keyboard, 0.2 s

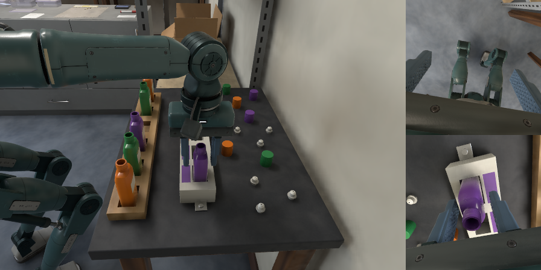R 3 339 369, 0 100 0, -100 0 -6, 44. L -483 101 987, 0 100 0, 73 0 -69, 110. Base. Camera 420, 2 60 80, 100 -3 0

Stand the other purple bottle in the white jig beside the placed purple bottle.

R> r14 i1 z6
